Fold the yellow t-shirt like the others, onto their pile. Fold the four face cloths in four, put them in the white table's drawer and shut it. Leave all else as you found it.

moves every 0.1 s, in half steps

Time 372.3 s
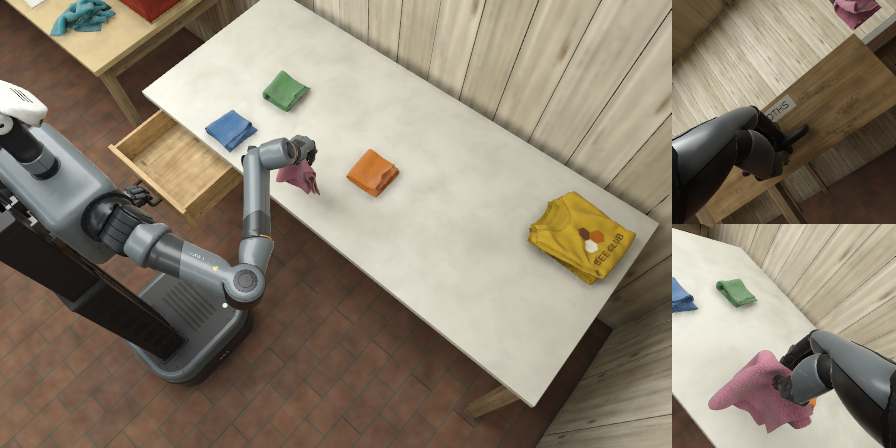C564 R460812454500600500543500590003t523543621i525564626m506559625r487553621e438770342 L313888468548569555456573448000t515453619i524445623m506445623r487446620e250798397

Lt498504499i500495501m500496501r500498500
Lt499504500i500495501m500496501r500497500
Lt499504500m500496500r500497500
Lt500507501i500495500m500495500r499494500
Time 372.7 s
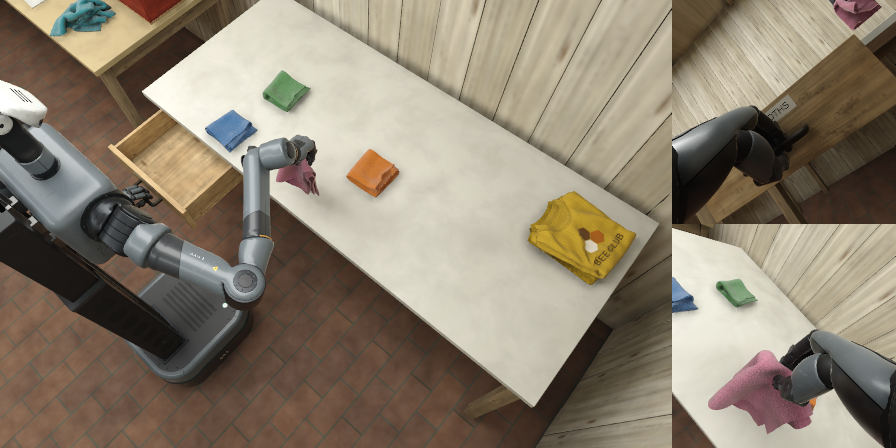C564 R460812454500600500543500590003t523543621i525564626m506559625r487553621e438770342 L313888468548569555455573448000t514457618i525440624m506441624r486443620e250797397

Lt501516503i501489501m500489501r499489501
Lt502518504i501489501m500490501r499489501
Li501493501r499492501
Lt501508502i500498500r500496500
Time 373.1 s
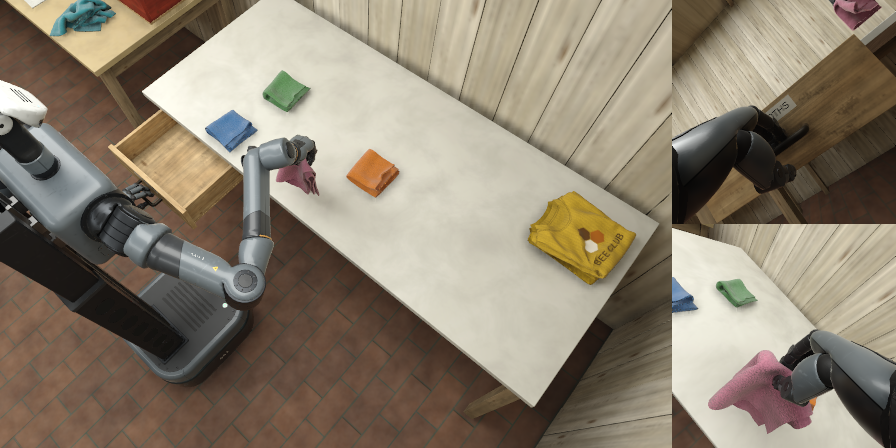C564 R460812454500600500543500590003t523543621i525564626m506559625r487553621e438770342 L313888468548569555455573448028t515474622i526429625m506430625r485431621e250797397

Lt501504501r500498500
L499498498t501497501i500503500m500502500r500502500
R497500500 L490482485502500499500i499505500m500505500r500504500e483482496
R492498499 L478464472503502500500t501500501i500501500m500501500r500499500e465464493
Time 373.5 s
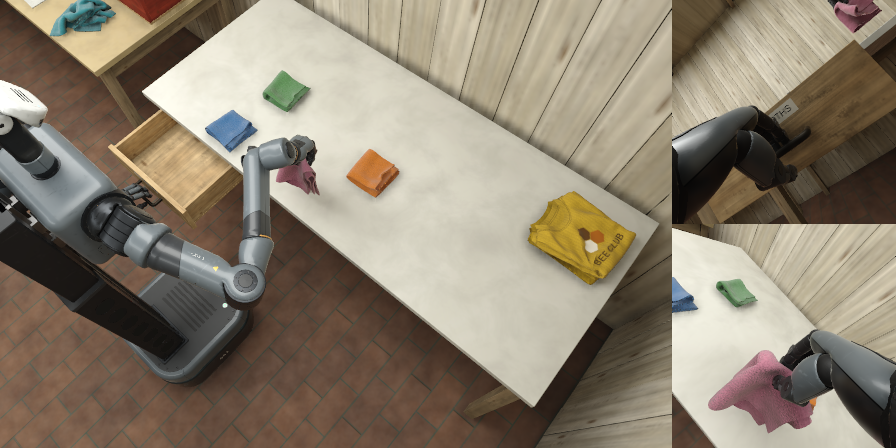C564 R460812454500600500543500590003t523543621i525564626m506559625r487553621e438770342 L312885465548568555456573448025t516474623i525432625m506432625r486432621e248796396

R486498499 L474458470m500499500r500498500e459456493
R485498498 L479460476t500502500e462460499
R483500499500494500500 L487456488500506500500t500502500i500498500m500497500r500498500e460458503
R479502500498486501500 L493448501497514503500m500499500r500499500e452454512
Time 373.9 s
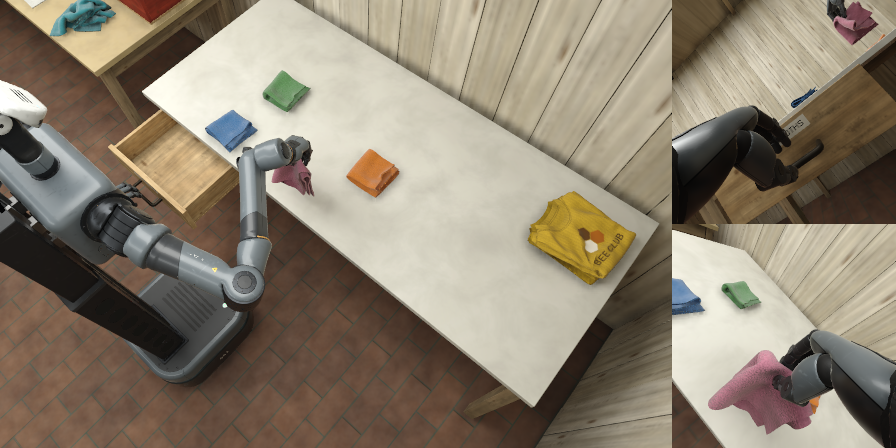C564 R456812454500600500540500591003t523543621i525564626m506559625r487553621e437770342 L308876461549568554453573450030t517477624i526430625m506430625r485429621e240786396

R475504498498484501500 L497440508497520503500t500502500i500498500m500498500r500498500e418444558
R470502499497482500500 L494434508495522504500t500500499i500500499m500501500r500501500e393434612
R466504500497480500500 L489432509495522504500t500502500i500498500m500498500r500498500e398426642
R463504500497480503500 L491434511495524507500t500501500i500499500m500499500r500500501e424422651
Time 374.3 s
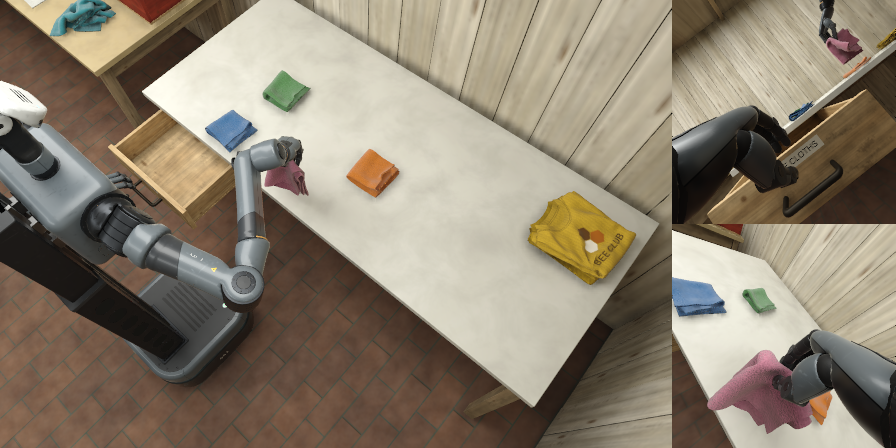C564 R449813453500600498528502596002t523543621i525564625m506559625r487553621e437769341 L306862463555572543443570456033t517478623i526428625m506429625r485428621e221773415

R460506500497480503500 L496440514497526508500t500503500i500497500m500497500r500497500e449422648
R460506500497480500500 L499452517497528508500t500501500i500499500m500499500r500499500e474432634
R459506501497480500500 L504460526495528510500t500502500i500498500m500498500r500498500e493440623
R456504501496478501500 L512464538496530511500i500499500m500499500r500499500e506438622
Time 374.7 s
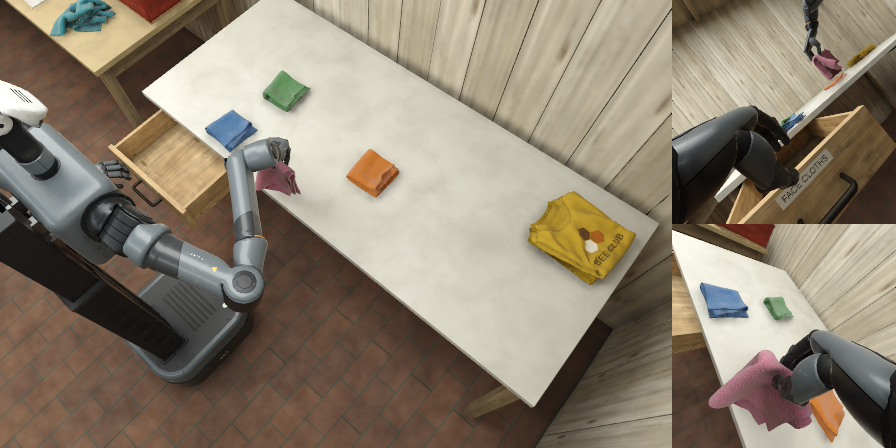C564 R440814453500600495513505599002t523543621i525564625m506559625r487553621e437769341 L307852467557577529430564467037t517480624i526426625m506426625r485426621e214757445

R453504504496478501500 L522466547498532513500t500502500i500498500m500498500r500498500e517440617
R451506505496478501500 L530468556498532513500t500501500i500499500m500499500r500499500e533442614
R449506505496478501500 L537470561496532511500t500502500i500498500m500498500r500498500e550438621
R449506505496476501500 L542472564495532512500t500501500i500499500m500499500r500499500e575436629
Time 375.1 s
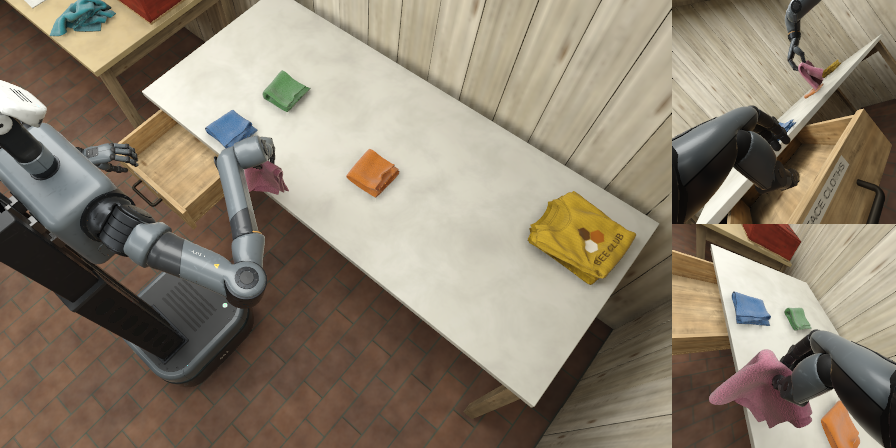C564 R431815454500600492499508600002t524543621i525564625m506558624r487553621e438770344 L312846476555582515420557482039t517481624i526425625m506425625r485425621e221744471

R446506508497476500500t499528485 L548474567496532514500t500502500i500498500m500498500r500498500e591434620
R444508509496478501500 L551478567498534513500e582446588
R441508511496476501500 L551480564499534511500e540478540
R437506513494474500500 L551482559501532513500e496518501
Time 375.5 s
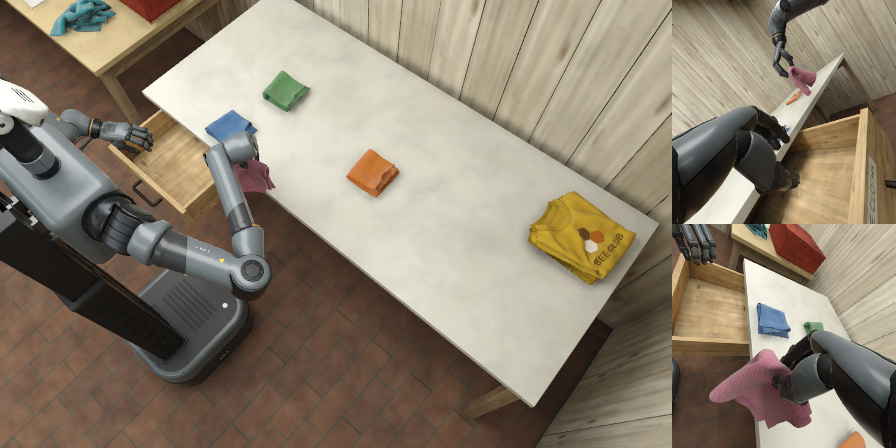C564 R417817456502599489479511597002t524543621i525564626m506558624r487553621e439773349 L324841491548588498412548505043t516483624i526423625m506423625r485423621e236734489

R438506511495476497500 L549486553502526511500e475546490
R447504512496482498500 L545490546504520510500
R452506512496484498500 L548492540504520507500
R452508512496482498500 L554490541502522506500e515550527
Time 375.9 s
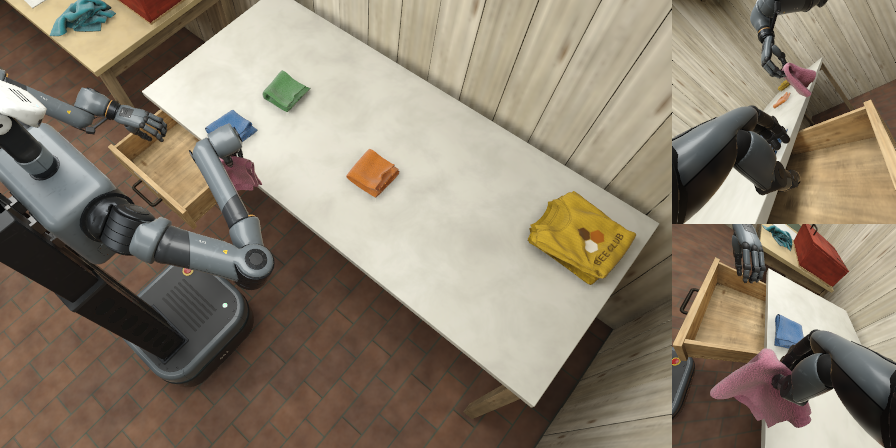C564 R406818459506599486466515593002t524543621i525564626m506558624r487553621e440777357 L334839501540591493411541521043t516483624i526423625m506423625r485423621e234743490

R449508515496480498500r500499500 L560488541501522507500e522556531
R442506516494480500500 L565488541502522509500e534560539
R436508521493480498500 L569490543504526510500e551562546
R433510524495478497500 L575490546504528510500e567556553
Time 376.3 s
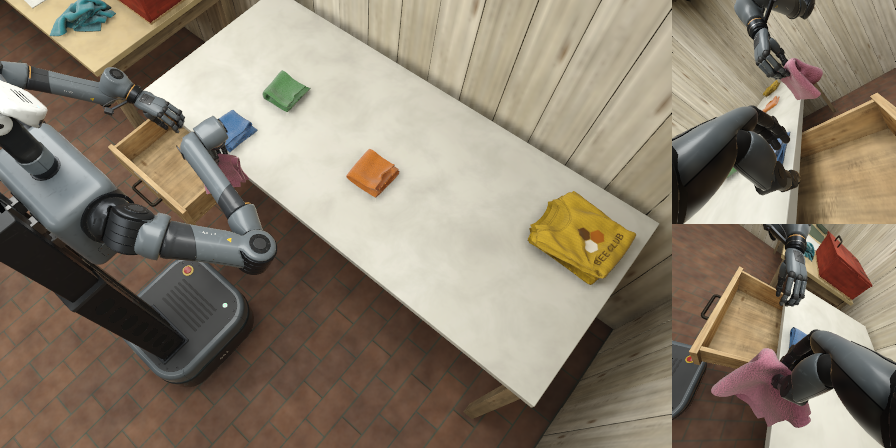C564 R393820462510598483452520586002t525543621i525564625m506558624r487553621e440781369 L348837510532594488414534538043t516483624i526423625m506423625r485423621e241756498

R433512527496476498500 L578492547503528513500
R434514528494476500500 L575494541503526513500
R438514530493480498500 L568494536504524510500
R443514531495482497500 L562496531502522506500
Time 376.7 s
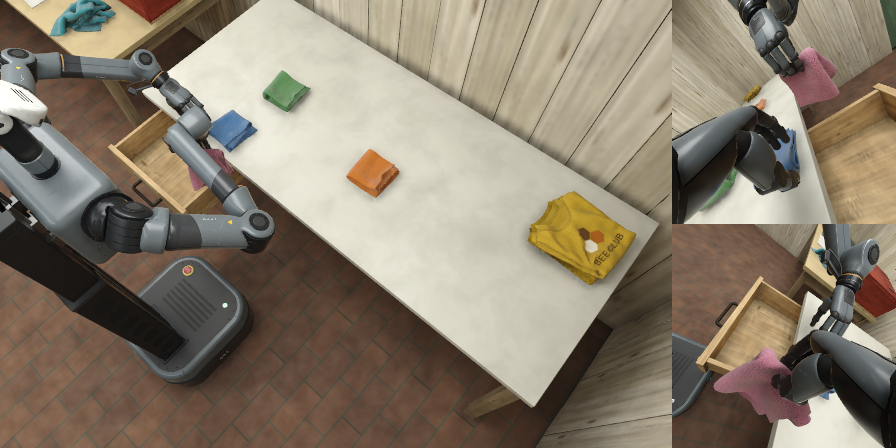C564 R380823469515597481440524576002t525543621i525564625m506558624r487553620e437784384 L363837518521597485420526555043t516483624i526423625m506423625r485423621e259764508

R445516532496484495500 L555500526503516503500
R448520529496486495500 L551506522501512502500
R451522529495488497500 L547512517501510502500
R455522531495488497500 L544514514502510499500
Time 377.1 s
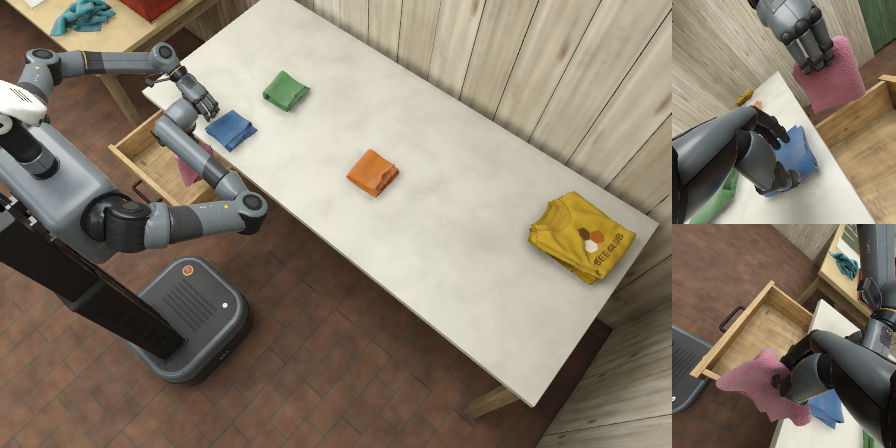C564 R369828475520596479433529568001t525543621i525564625m506557624r487553620e432786398 L374839523518597484426524562043t516483624i526423625m506423625r485423621e274770513

R457522530496488495500 L540516513502510499500
R460520527497490497500i498473489 L537516513501508502500
R464520526497492497500 L535514510501506502500
R472518522497492497500 L529512506502506499500
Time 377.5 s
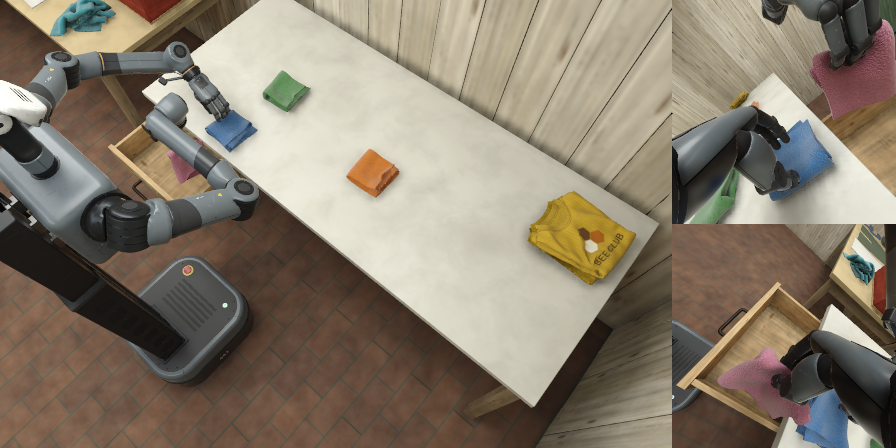C564 R362832481525594477430534563001t525543621i525563626m506557624r487553620e425786409 L382842525517597483430524567043t516483624i526423625m506423625r485423621e285774513

R482510513m500489495 L517508504502504499500
R493502504
hold
Rt498529484 L500498497
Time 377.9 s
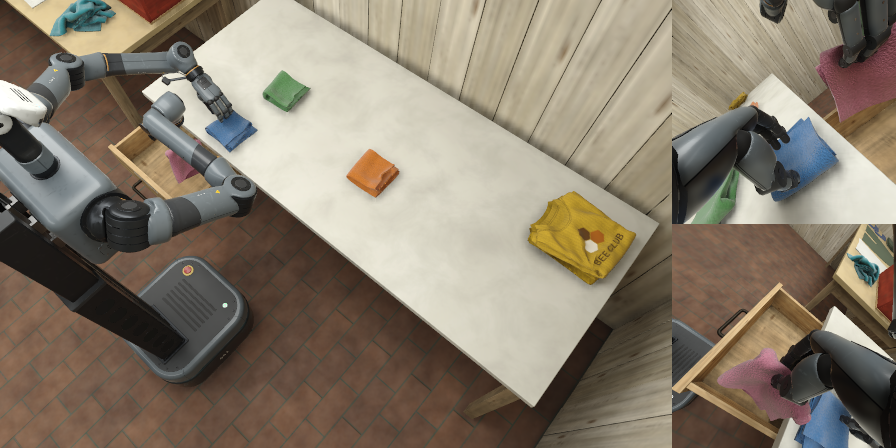C564 R360833482525594478429534562001t525542621i525563626m506557624r487553620e423786411 L383843525517597483431524568043t516483624i526423625m506423625r485423621e288775513

hold
hold
hold
R500500500
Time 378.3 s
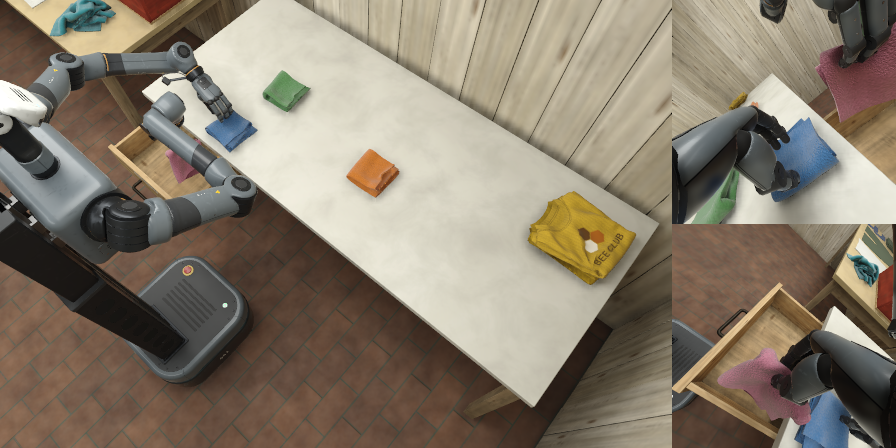C564 R360833482525594478429534562001t525542621i525563626m506557624r487553620e423786411 L383843525517597484430524568043t516483624i526423625m506423625r485423621e288774513

hold
hold
hold
hold
hold
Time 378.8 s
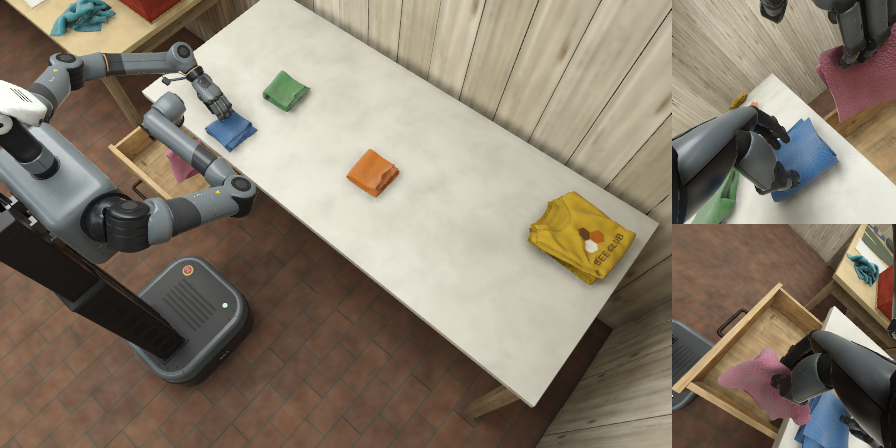C564 R360833482525594478429534562001t525542621i525563626m506557624r487553620e423786411 L383843525517597484430524568043t516483624i526423625m506423625r485423621e288775513

hold
R497512500496492498500
R496528501490486498500
R493540501487480498500
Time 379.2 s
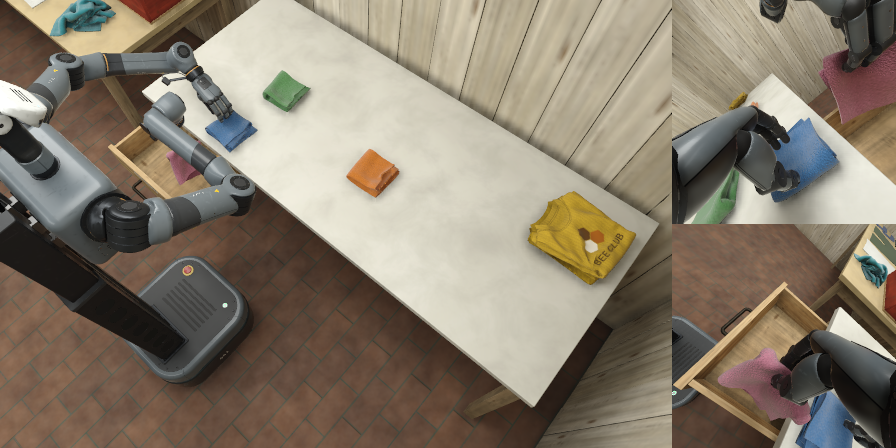C564 R360835482527593477427536558001t525542621i525563626m506557624r487553620e422786413 L383843525517597484430524568043t516483624i526423625m506423625r485423621e288774513

R493546501485478498500
R493552501485476498500
R494558500485476498500
R496562498487480498500
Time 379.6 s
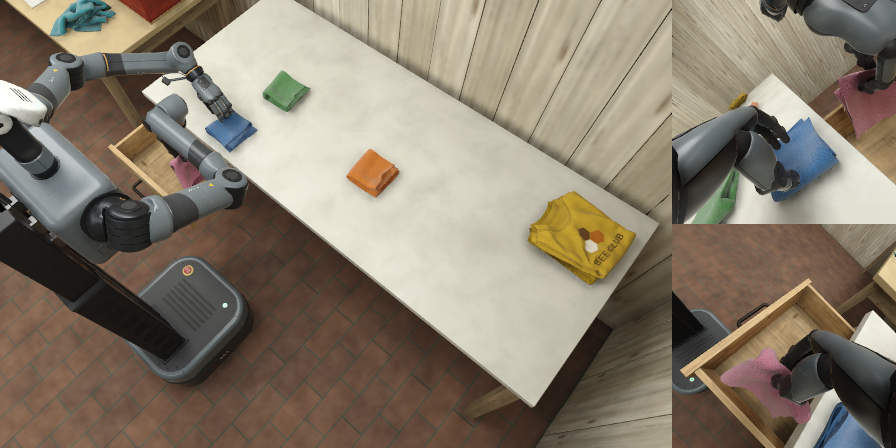C564 R359847482534589470419543539001t526542621i525563626m506556624r487553620e416787418 L383843525517597484430524568043t516483624i526423625m506423625r485423621e288774513

R497566497490486498500
R499562498492490499500r500499500
R497556500493492498500
R490548506496494498500
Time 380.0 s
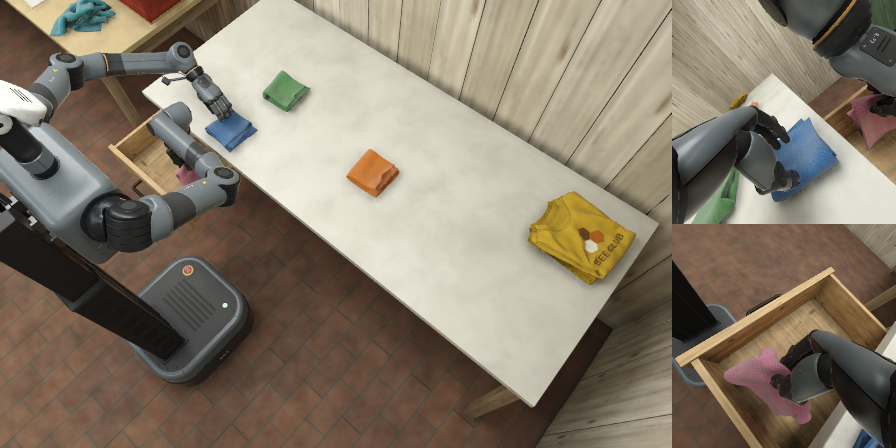C564 R359859482537587467417547529001t526542621i525563626m506556624r487552621e410790421 L383843525517597484430524568043t516483624i526423625m506423625r485423621e288774513

R482540516
R477530520
R477522520
R486512512i498473489
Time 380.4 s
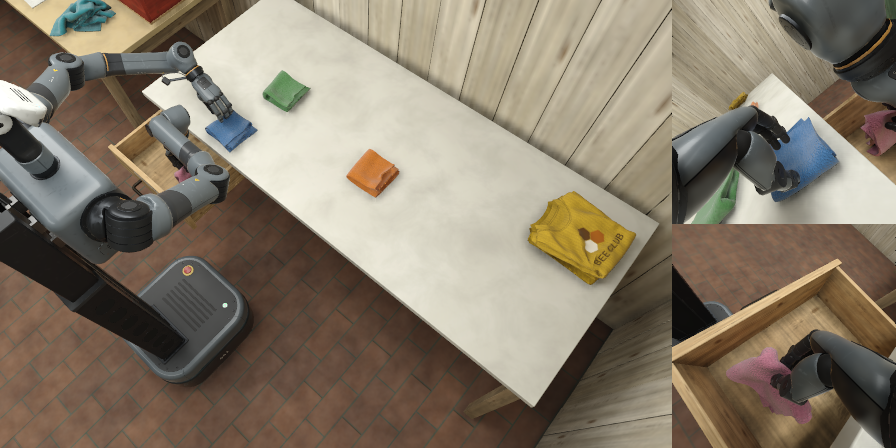C564 R354867486538586467416548527001t526542621i525563626m506556624r487552620e402792425 L383843525517597484430524568043t516483624i526423625m506423625r485423621e288774513

hold
R500500500
Rt497530484m500490495
hold
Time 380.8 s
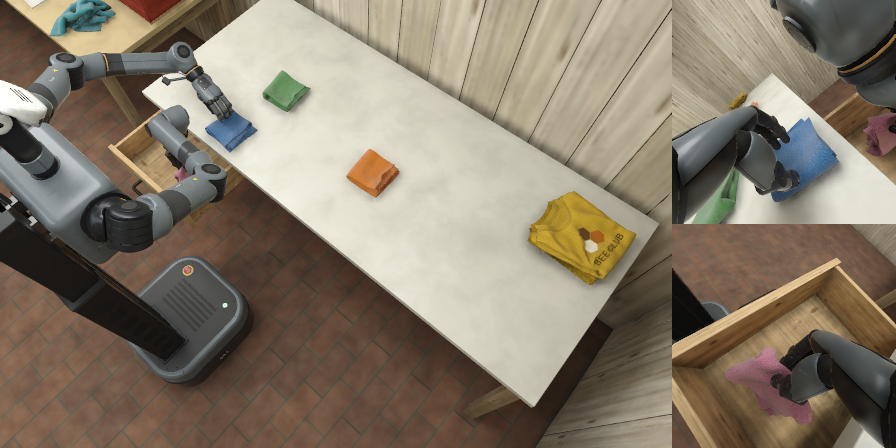C564 R354868486538586467416547527001t526542621i525563626m506556624r487552620e401792425 L383843525517597484430524568043t516483624i526423625m506423625r485423621e288774513

hold
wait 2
R499500498t497530483i498472488
R493508504503500503500
R488518511504500505500
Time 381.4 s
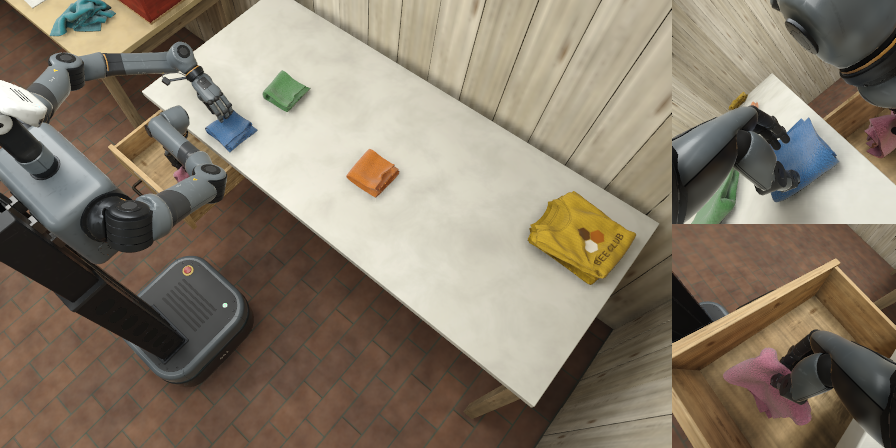C564 R353869487537587468416546528001t526542621i525563626m506556624r487552620e401792425 L383843525517597484430524568043t516483624i526423625m506423625r485423621e288774513

R485526513504500507500
R485530513505500509500
R485532513508500509500
R489534512509500511500e494506500
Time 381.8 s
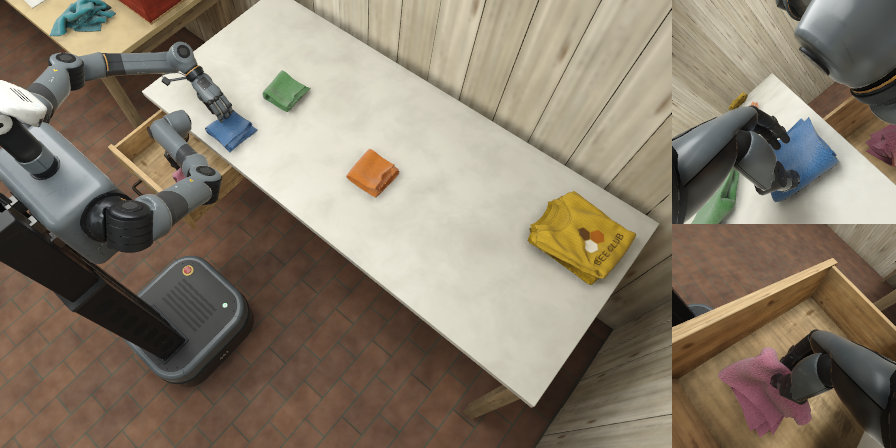C564 R349876490531591472413539530001t526543621i525563626m506556624r487552620e396794425 L383843525517597484430524568043t516483624i526423625m506423625r485423621e288774513

R492532509511500512500e504500499
R497530508513500512500e509504492
R498530504513500512500m500489494
R502530499510500512500
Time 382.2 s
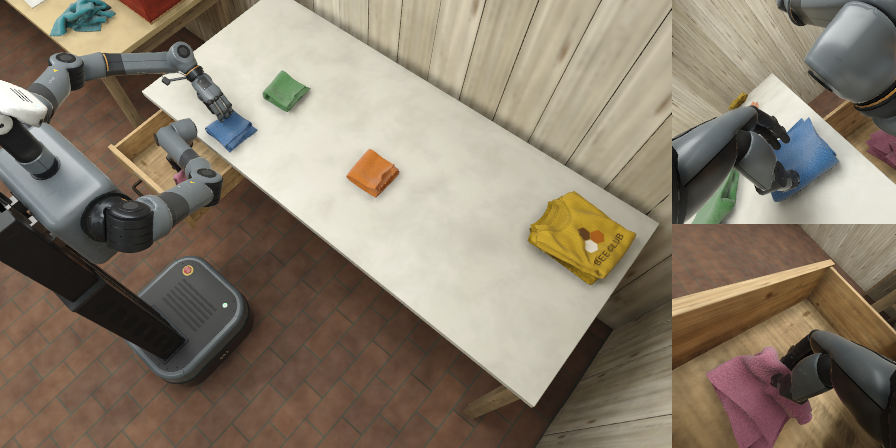C564 R348883492523595480410529533000t526543621i525564626m506556625r487552620e397796424 L383843525517597484430524568043t516483624i526423625m506423625r485423621e288775513

R508526493509500511500
R509520492508500509500
R506512495
R503506497501500502500
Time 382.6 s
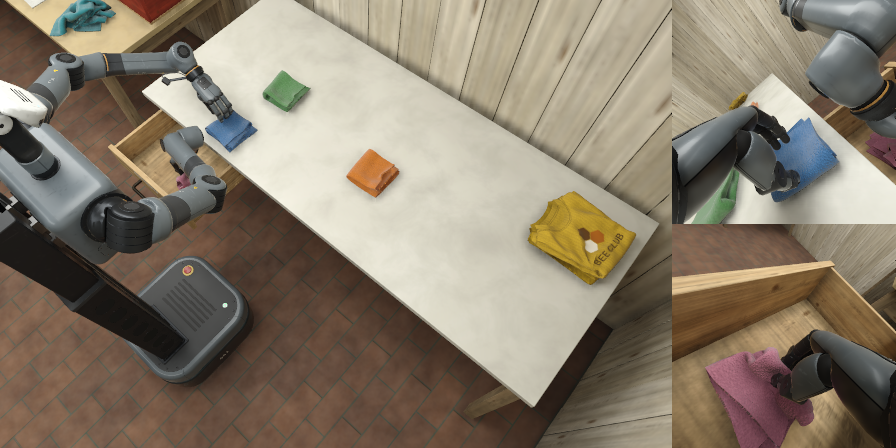C564 R349886491518597484409522534000t526543621i525564626m506556625r487552620e399798420 L383843525517597484430524568043t516483624i526423625m506423625r485423621e288775513

hold
hold
R497496503499500498500
R492492507497500497500
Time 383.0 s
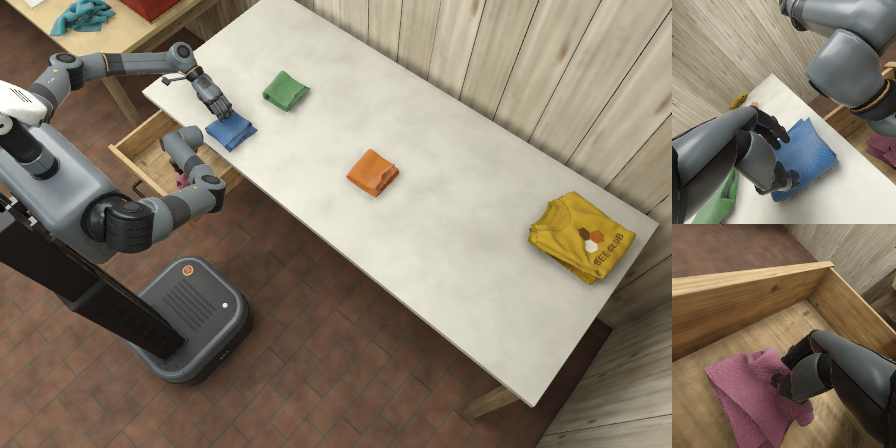C564 R349886491518597484409522534000t526543621i525564626m506556625r487552620e399798420 L383843525517597484430524568043t516483624i526423625m506423625r485423621e288775513

R486490512496500495500
R482492513496498495500e480482526
R481496514e478480527
R483502514e477484523
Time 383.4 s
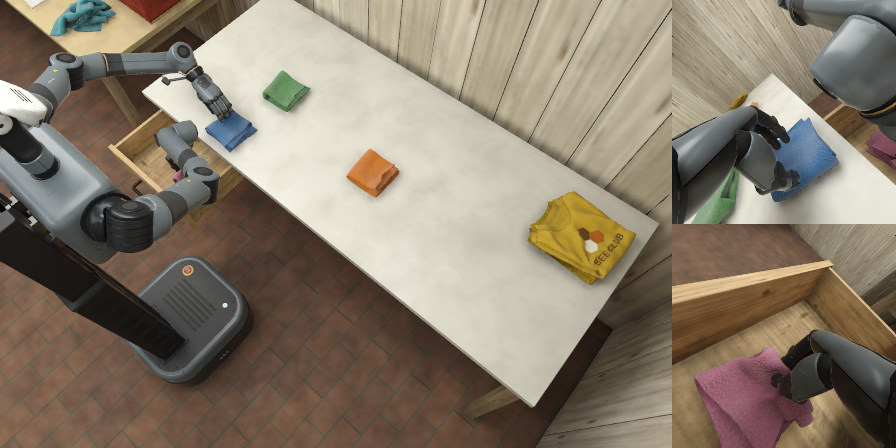C564 R345885494521596482409526533000t526543621i525564626m506556625r487552620e395795425 L383843525517597484430524568043t516483624i526423625m506423625r485423621e288775513

R484506512e475490517
R488508511e478492514
R494506505
hold
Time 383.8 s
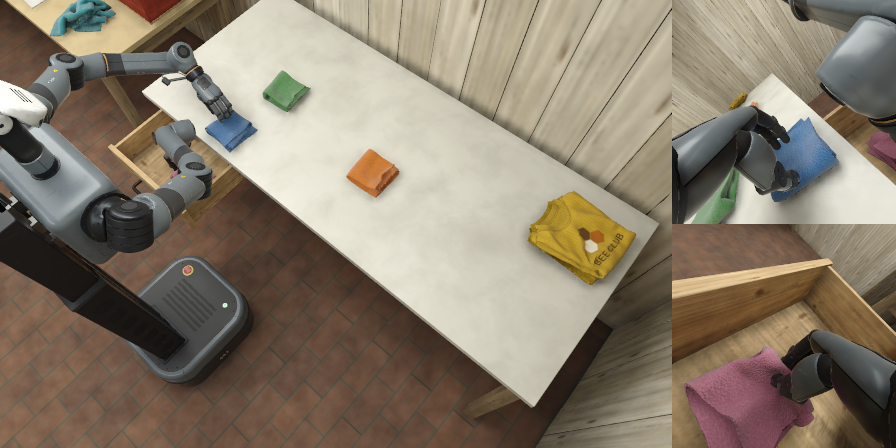C564 R343886496521596482409526533000t526543621i525564626m506556625r487552620e391794428 L383843525517597484430524568043t516483624i526423625m506423625r485423621e288775513

hold
hold
R497500503t496526486i498474489m500490495
R495498504t494513495i499482494m500495498r500504501
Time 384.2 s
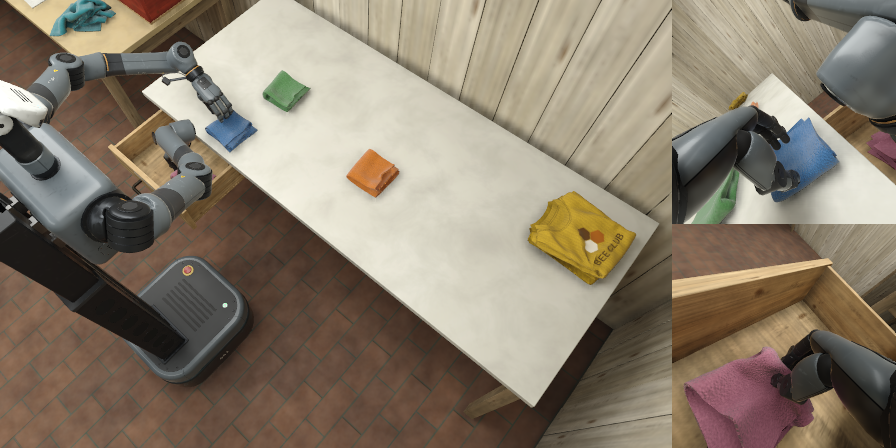C564 R343886496521596482409526533000t526543621i525564626m506556625r487552620e390794428 L383843525517597484430524568043t516483624i526423625m506423625r485423621e288775513

R494498505t492492501i500497497m500506499r499512501
R494498505t491491502i500496498m500503499r499508500
R492498507t490485502i500501498m500509499r499509500
R494498505t493491501i500501500m500504500r500503500
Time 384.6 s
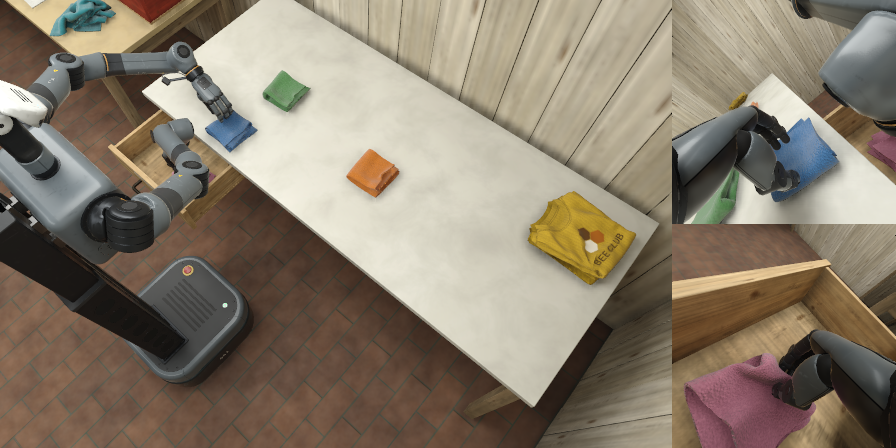C564 R341886498521596482409526533016t517531624i525563624m506563624r486562621e388793429 L383843525517597484430524568043t516483624i526423625m506423625r485423621e288775513

R494498505t496487500i501507500m500509500r499508500
R493498504t500496500i500503500m500502500r500503500
R491498505t502495500i501507500m500506500r499508500
R494496505t502500500i500503500m500502500r500503500
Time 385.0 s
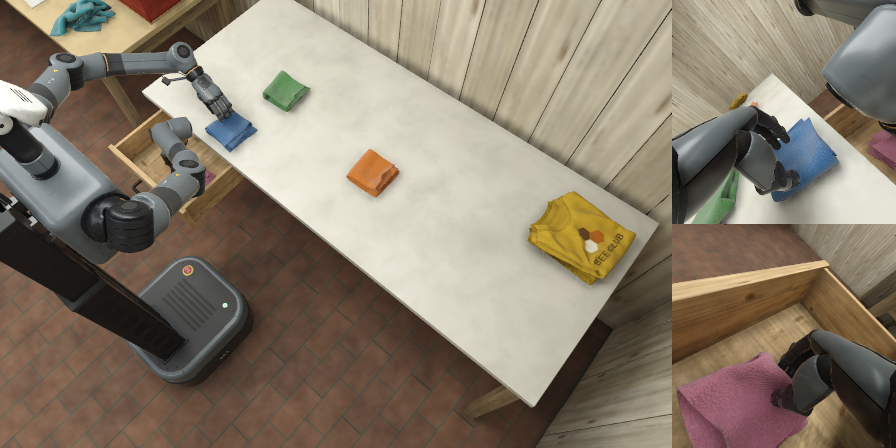C564 R340885499521596482409526533030t516523624i526569624m506569624r485569621e386793430 L383843525517597484430524568043t516483624i526423625m506423625r485423621e288775513

R492492507t502494500i501508500m500507500r499508500
R491490508t501494500i501507500m500507500r499507500
R491486508
R491478508500502500500t500497500e504482510
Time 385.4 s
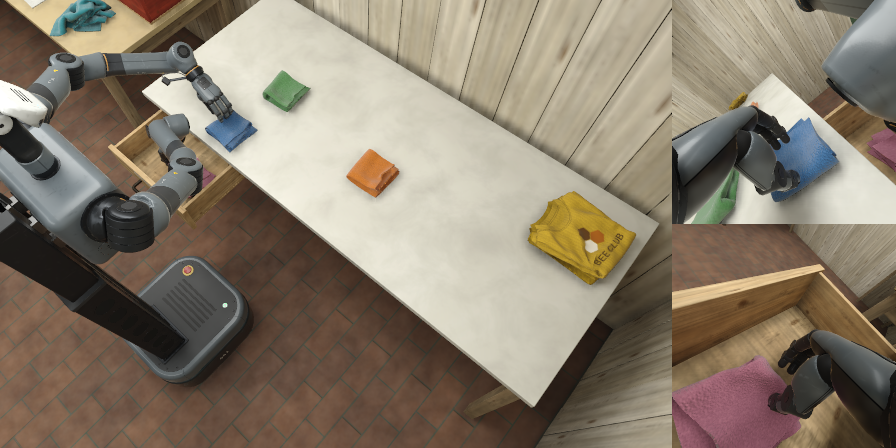C564 R338883500521596482409526533042t517518624i526576624m506576624r485577621e384792431 L383843525517597484430524568043t516483624i526423625m506423625r485423621e288775513

R491466508503506503500e528476510
R495456507507510508500e554478504
R504444499509514511500
R510434494512520514500
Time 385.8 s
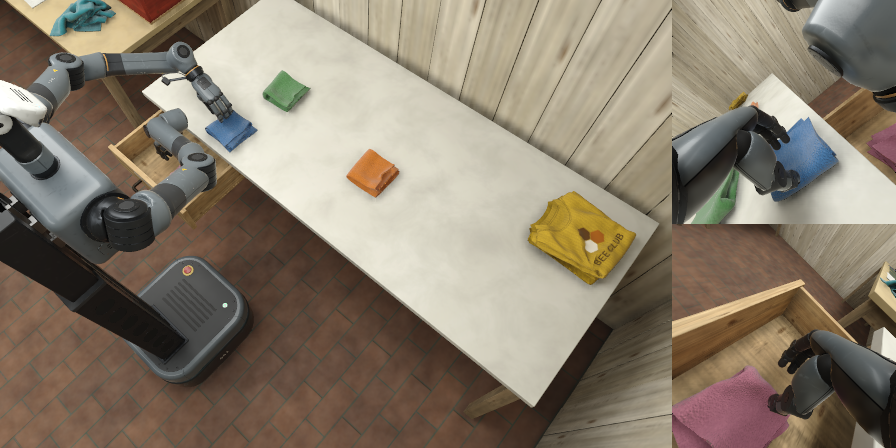C564 R337872501514598486411519542044t517517624i526577624m506577624r485577621e395787431 L383843525518597483430524568043t516483624i526423625m506423625r485423621e288775513

R518434487512522514500
R522442483510520515500
R515466487506514510500
hold
